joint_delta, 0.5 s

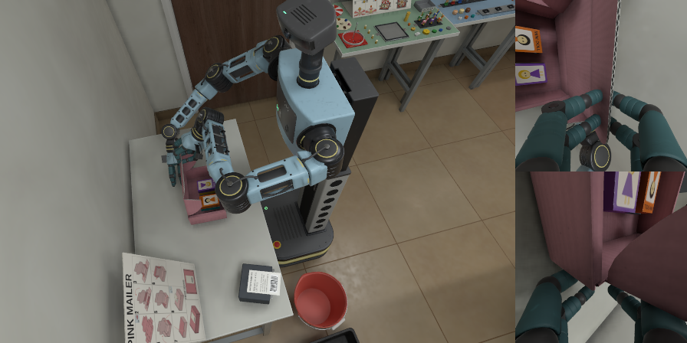R joints 55 26 -86 50 130 -46 -97, 556 -73 844, 10 74 -67, 0 67 74, 17, tips 19 -16 131, 19 17 131, -19 17 131, -19 -17 131. L joints 82 11 -93 103 43 -89 -86, 500 -43 1058, 63 1 -78, 78 0 63, 0, tips 19 8 128, 19 -5 127, -19 -7 127, -19 7 128. Torso joints 801. Base. Camera 375 667 2016, -12 -51 -85, -97 25 -1

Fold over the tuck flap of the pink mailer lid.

R500499501498500500499499t500500500i500500500m500500500r500500500 L482459358586253407671500t500479487i500530477m500531477r500467474 B500500500
